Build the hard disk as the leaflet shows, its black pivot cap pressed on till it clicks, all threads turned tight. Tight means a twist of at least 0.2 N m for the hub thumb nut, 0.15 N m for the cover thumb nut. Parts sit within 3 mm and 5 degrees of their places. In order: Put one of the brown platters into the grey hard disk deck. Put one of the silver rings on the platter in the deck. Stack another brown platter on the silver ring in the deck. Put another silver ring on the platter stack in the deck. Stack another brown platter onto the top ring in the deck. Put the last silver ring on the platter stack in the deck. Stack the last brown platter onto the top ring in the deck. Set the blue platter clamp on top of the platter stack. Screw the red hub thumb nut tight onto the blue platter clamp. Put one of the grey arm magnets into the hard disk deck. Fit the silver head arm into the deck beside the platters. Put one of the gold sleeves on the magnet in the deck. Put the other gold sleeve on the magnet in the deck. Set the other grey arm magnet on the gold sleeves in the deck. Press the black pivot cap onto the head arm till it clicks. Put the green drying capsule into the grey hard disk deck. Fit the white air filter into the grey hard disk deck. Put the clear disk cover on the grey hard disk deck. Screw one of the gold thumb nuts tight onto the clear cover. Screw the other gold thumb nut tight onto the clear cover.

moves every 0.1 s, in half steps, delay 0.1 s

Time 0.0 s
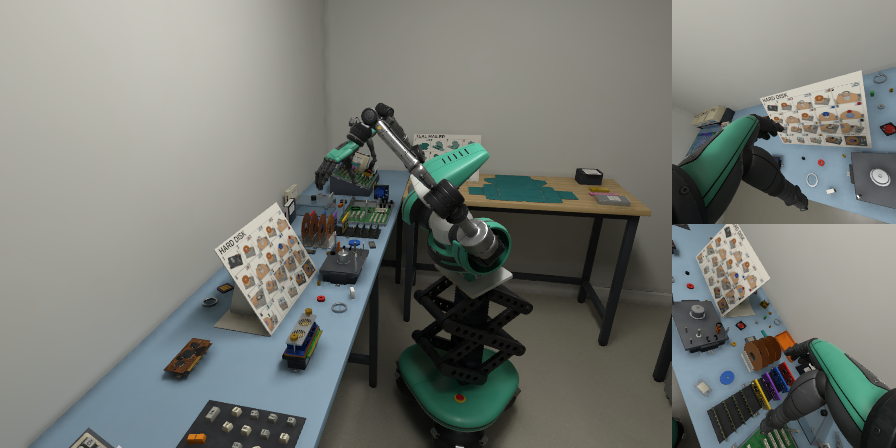C521 R526604690500600500405500469096t515488623i521606624m504606625r487607622l472604602e589614744 L500593573500600501595500530096t515512623i521394624m504394625r487393622l472396602e580604557

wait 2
Ri501500500r500489501l500498501
Ri502500500m501500500r500458494l502476507
Rm502500500r502436467l506446496
Rm502500500r503448447l507438468
Ri501500500r502476456l504462454
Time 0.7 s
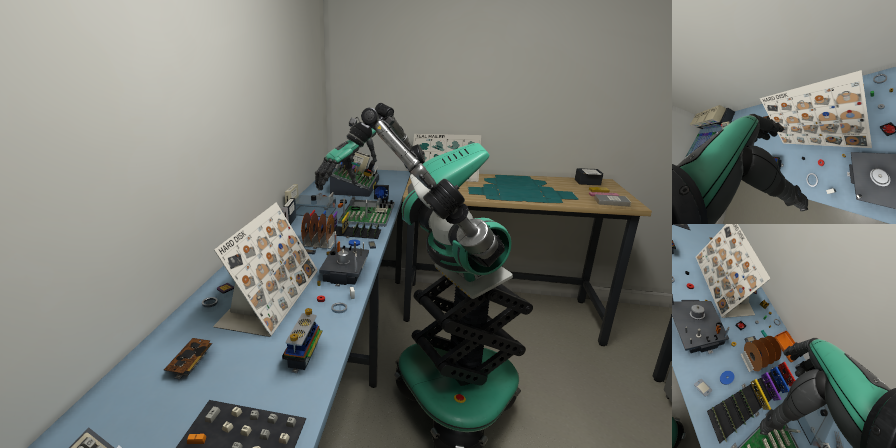C521 R526604690500600500405500469096t515488623i523605624m505606625r488564614l474578609e589614744 L500593573500600501595500530096t515512623i521394624m504394625r487393622l472396602e580604557

Rl502488462
Rl500500484
Rr500501495l501500494
R502494501r500500498l500500498 L502492501
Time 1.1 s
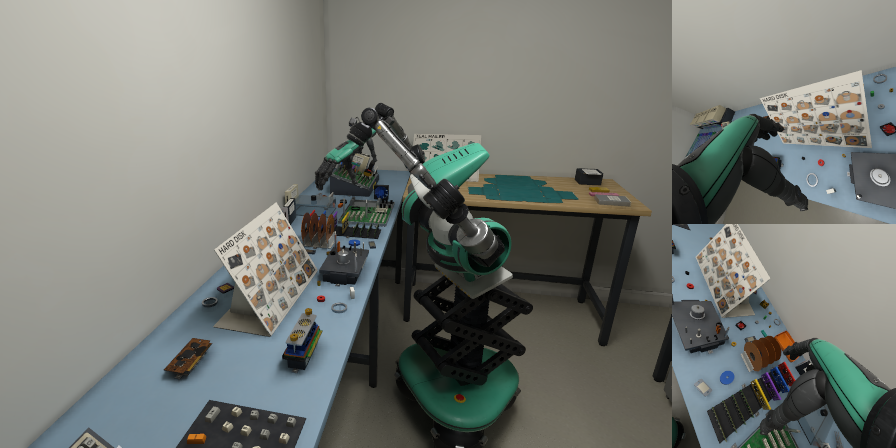C521 R526604690500600500405500469096t515488623i524605624m506606625r490540570l479539562e589614744 L500593573500600501595500530096t515512623i521394624m504394625r487393622l472396602e580604557

R506480502499500502500r500500498e501486504 L506478502499500502500e493494504
R508466502r500500498e502468509 L510462503e491482504
R508452502r500500498e506452508 L510448503e494468513
R508446502e508444502 L506444502e496460528
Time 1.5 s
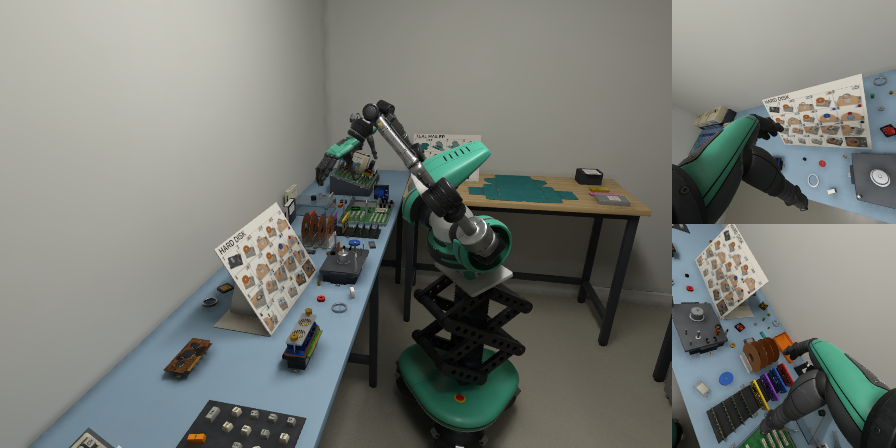C521 R527600690499600500405499469096t515488623i524605624m506606625r490540567l478539560e589611745 L501589573499600501595501530096t515512623i521394624m504394625r487393622l472396602e579602558

R502450501e510444503 L501450502e498458529
R498454499e509446505 L498454501e502458521
R498458499e508448507 L496458499e504458514
R499458498e509448505 L498458499e506458514
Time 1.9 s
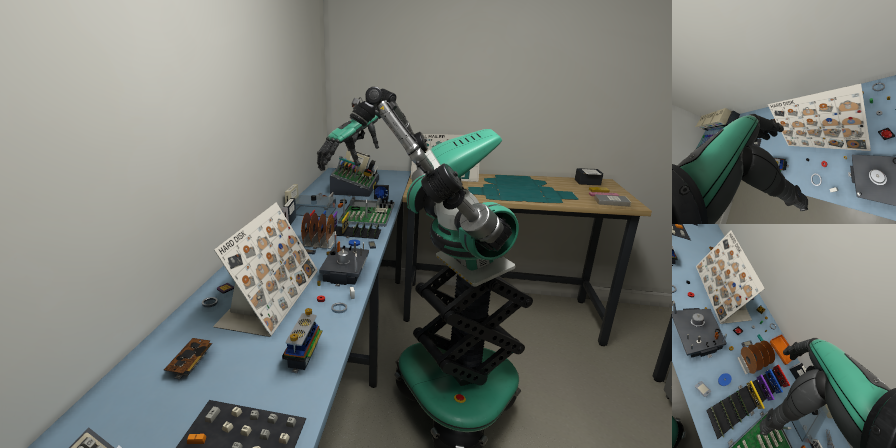C521 R528589691499600500405499469096t515488623i524605624m506606625r490540566l478539560e591598745 L502577574499600501595501530096t515512623i521394624m504394625r487393622l472396602e579592564

R499458498e509448505 L500458500e505456518
R498456499e510448503 L498456499e507454525
R498458499e508450502 L496460499e506456523
R496460499e506450502 L494462498e507454527
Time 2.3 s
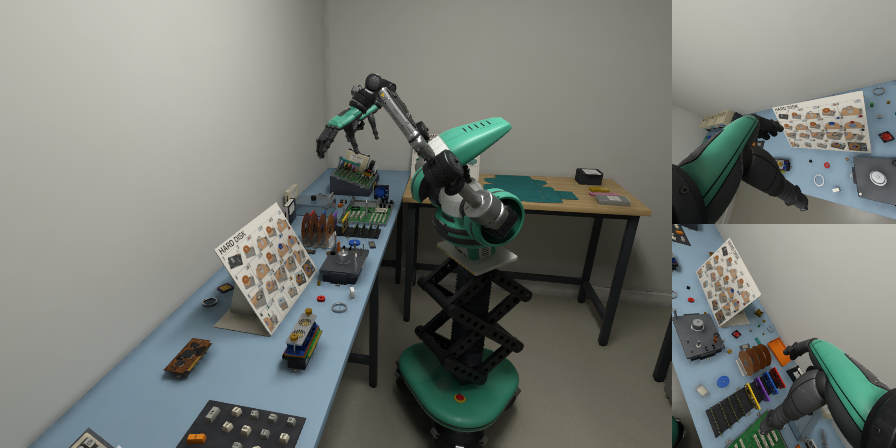C521 R528579690499600500405499469096t515488623i524605624m506606625r490540566l478539560e593587746 L502568573499600501595501530096t515512623i521394624m504394625r487393622l472396602e581582568

R496466499e505454504 L494466498e506458523
R496474499e502460507 L494476498e499472504
R494490498501500498500e498478506 L494492498500500500500e492490498
Re495494503 Le496500501
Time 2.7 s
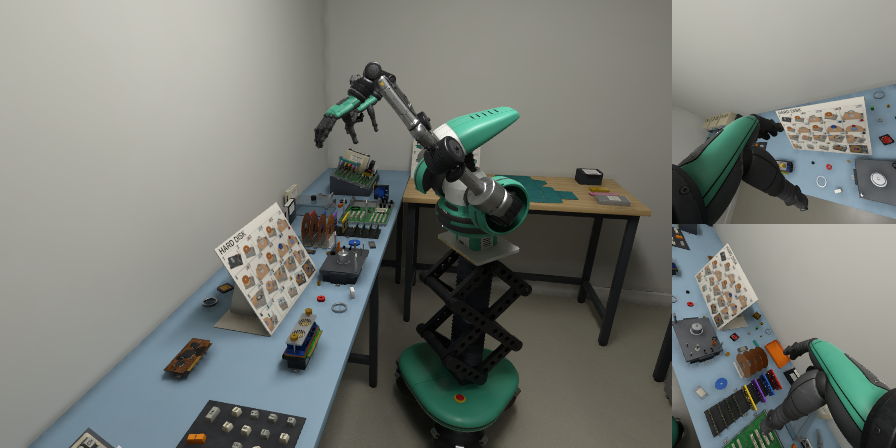C521 R527572690499600500405499469096t515488623i524605624m506606625r490540566l478539560e594577747 L501561573499600501595501530096t515512623i521394624m504394625r487393622l472396602e582574572

hold
L500498500500500500500
hold
Rt500501500i500497501m500499500
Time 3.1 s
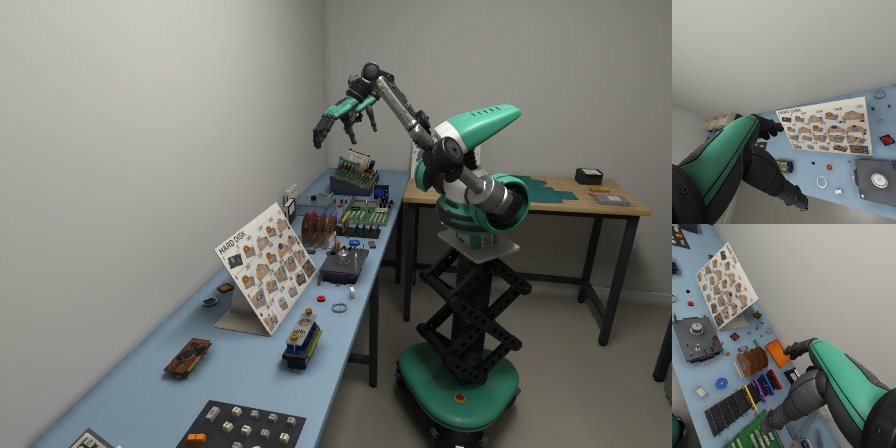C521 R526572690500600500405500469096t515488623i524605624m506606625r490540566l478539560e593576747 L500562573500600501595500530096t515512623i521394624m504394625r487393622l472396602e581574572

R502498501t500506501i500490501m500493500 L512506493500502500500
R498500499t500512501i500485501m500488500 L524522482500504500500
R495502496t500515501i500488500m500488500 L536538469500508500500e494560398
Rt500512500i500490500m500488500 L556550458500510500500e522562375
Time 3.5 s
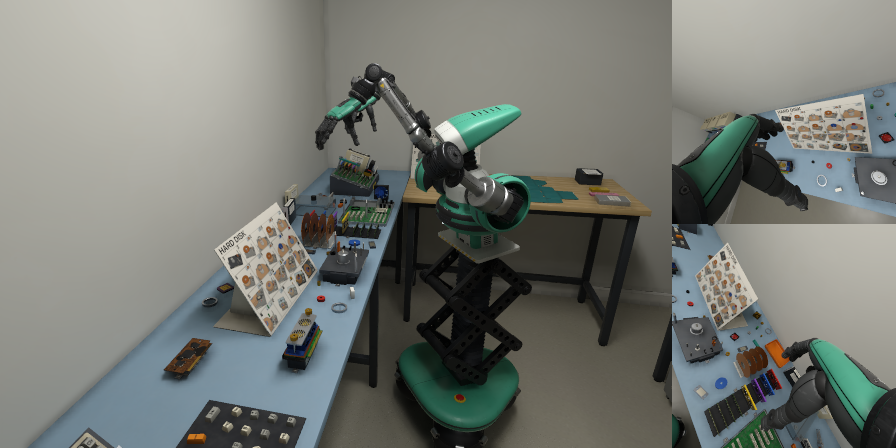C521 R526572690500600500405500469089t515494624i524595626m506600625r490540566l478539560e593576747 L503563572499600500596500529096t515512623i521394624m504394625r487393622l472396602e579579565

Rt500512500i500489500m500488500 L575560451501512498500e544558369
Rt500513500i500489500m500488500 L586566446501514498500e568552372
Rt500513500i500489500m500488500 L591570443501516498500e593542379
R502498501t500511500i500488500m500488500 L594572442501518496500e610540392
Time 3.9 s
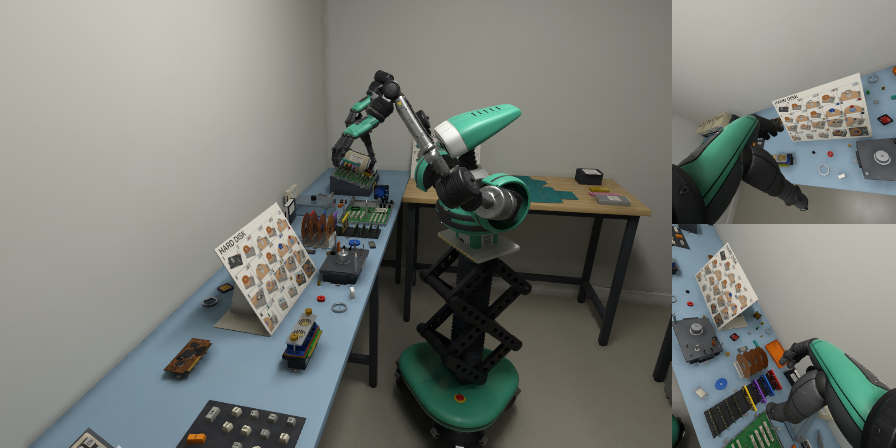C521 R526572690500600500405500469058t515510624i524581626m506584625r490540566l478539560e593576747 L516576561498600500598502521096t515512623i521394624m504394625r487393622l472396602e588592538

Rt500509500i500488500m500488500 L594572442503518497500e609550411
Rt500509500i500488500m500488500 L592572441503516497500e606556429
Rt500510500i500494500m500490500 L592570441502516499500
Rt500508500i500496500m500495500 L594572442501516498500
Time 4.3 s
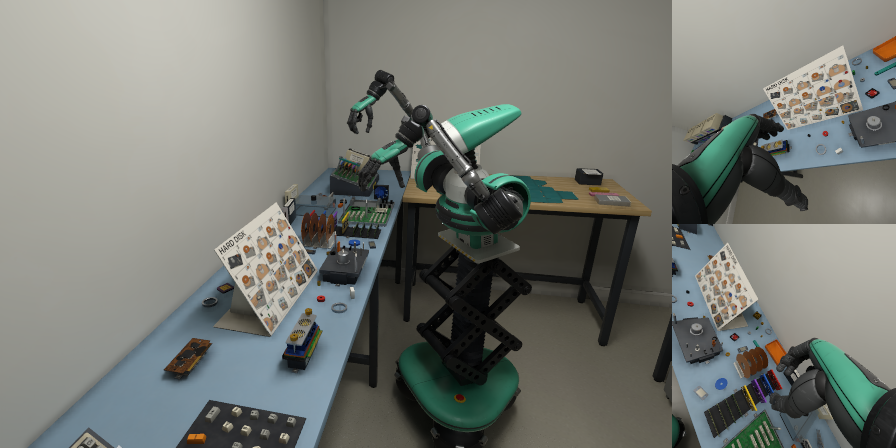C521 R526572690500600500405500469031t515523624i524567626m506570626r490540566l478539560e593576747 L536591549499600500600501509096t515512623i521394624m504394625r487393622l472396602e611602518

Rt500504500m500497500 L594570442501516498500
Rt500501499i500498499m500498499 L592570441501516498500
Rt500506498i500496498m500495498r500501498l501501499 L591572443501516498500
Rt500501500i500500499m500499500r500501500l501500500 L589574443501516498500
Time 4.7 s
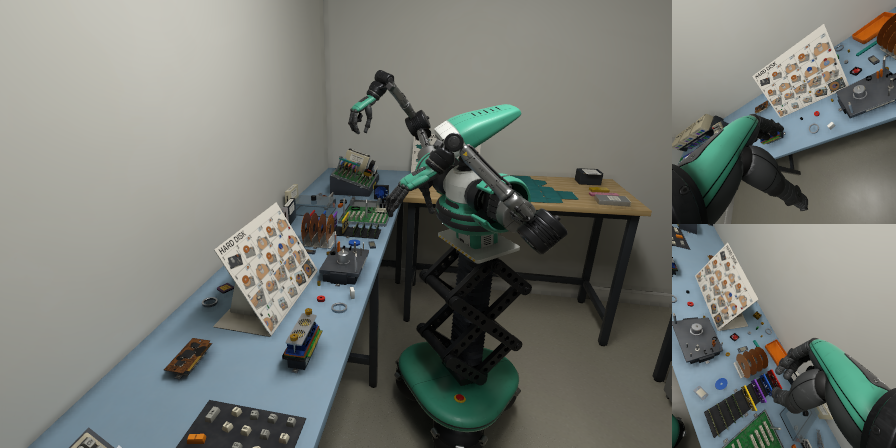C521 R526572690500600500405500469019t515530624i524563626m506563625r490540566l478539560e593576747 L555607536499600500600501497096t515512623i521394624m504394625r487393622l472396602e639613511

Ri500501501 L589574445501516498500
Ri500502501r500500501 L586578446500514500500
L579578450500514500500
L562570460500512500500
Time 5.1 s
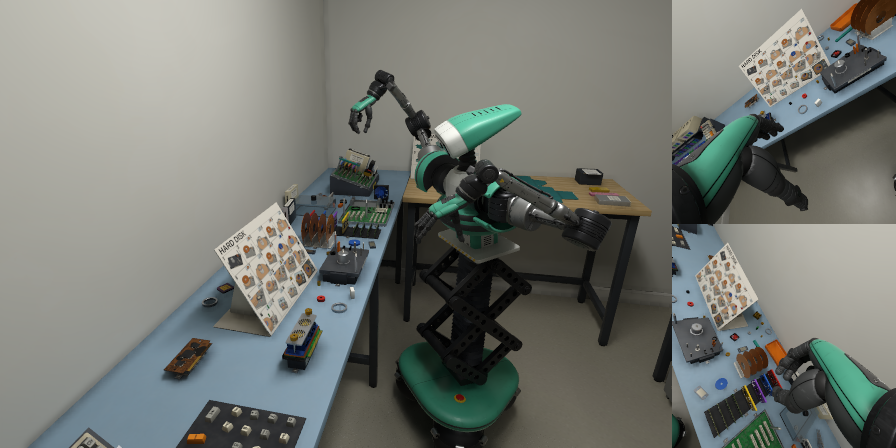C521 R526572690500600500405500469017t515531624i524563625m506562625r490541566l479539560e593576747 L574623525500600500599500486096t515512623i521394624m504394625r487393622l472396602e671614519

L541556472500508500500
L520532487501504498500
L506510495501502498500
hold
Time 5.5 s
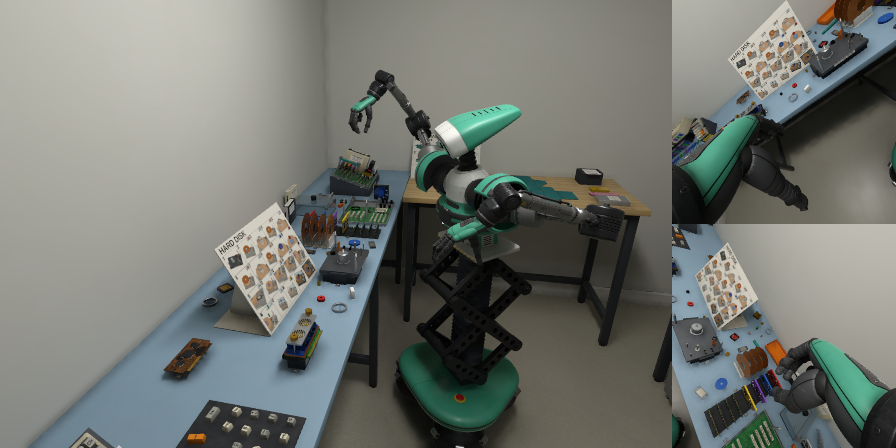C521 R526572690500600500405500469017t515531624i524563625m506562625r490540566l479539560e593576747 L584635518500600500598500479096t515512623i521394624m504394625r487393622l472396602e684614527

L500500500
hold
R499500504
R495500511496504501500
R489502524492508500500
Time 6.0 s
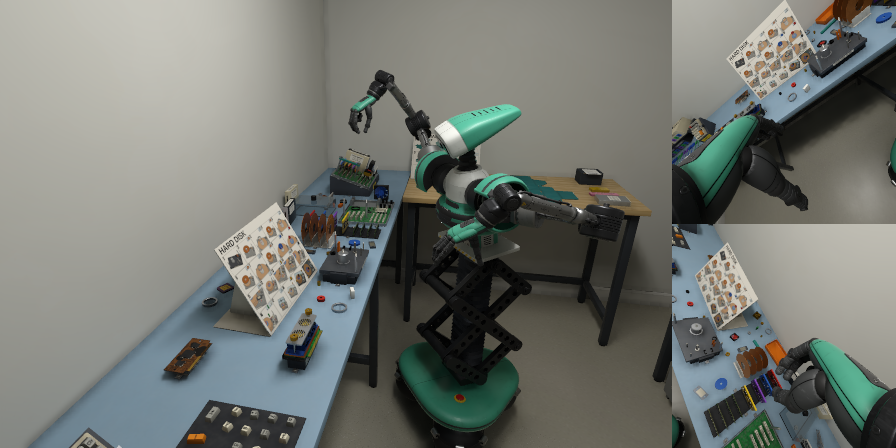C521 R526572690500600500405500469017t515531624i524563625m506562625r490540566l479539560e593576747 L584636518500600500598500479096t515512623i521394624m504394625r487393622l472396602e684614527

R481506536490510499500e504518514
R475512549488514499500e505524518
R470516560484518499500e502534521 Le499508498
R464524567480520498500e497542524
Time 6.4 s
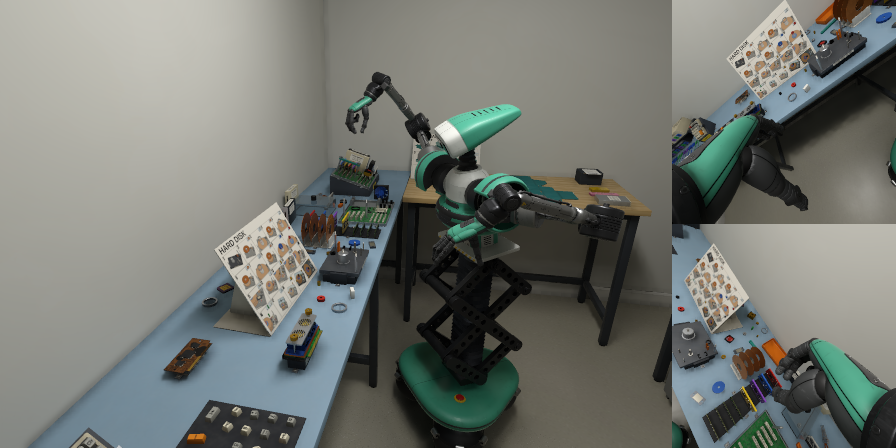C521 R522574697500600492403499476017t515531624i524563625m506562625r490540566l479539560e594580750 L584636518500600500598500479096t515512623i521394624m504394625r487393622l472396602e684614527

R457534571478522496500e493548525
R452544573477524493500e489552524
R448556570476524491500e485560523
R444570563476524489500e478564519
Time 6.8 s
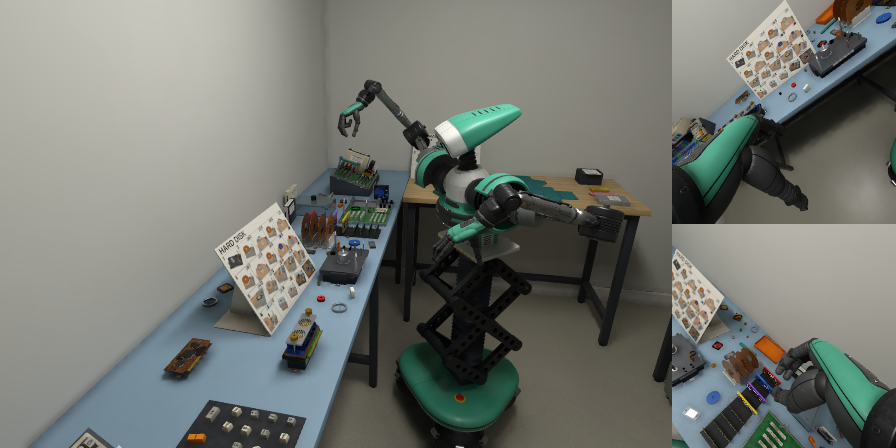C521 R513581711501597476400499493017t515531624i524563625m506562625r490540566l479539560e592591756 L584636518500600500598500479096t515512623i521394624m504394625r487393622l472396602e684615527

R437580551478522489500e469568514
R432590534479520488500e462566508
R429596517482516484500e458560500
R428600496486512483500e445560495
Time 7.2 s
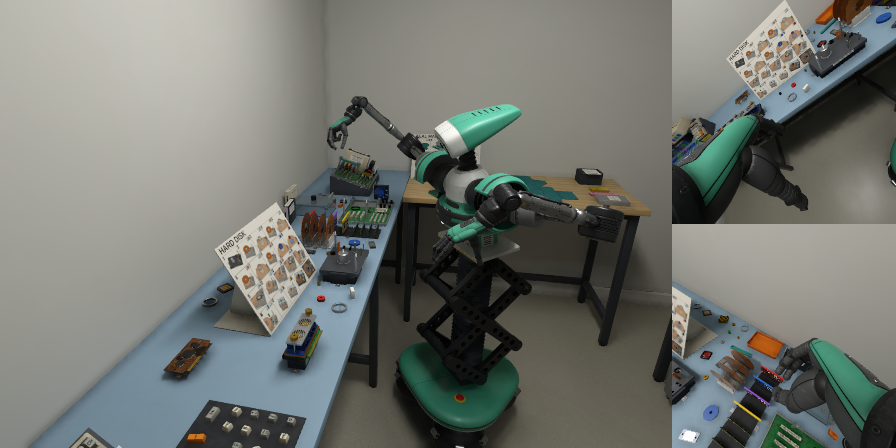C521 R500597722504591458401508508017t515531624i524563625m506562625r490540566l479539560e586605759 L584636518500600500598500479096t515512623i521394624m504394625r487393622l472396602e684615527

R427600473490510485500
R427594450494508486500e434546477 Le499498502
R432590434500504485500e432540470
R435576421505500489500e431524464
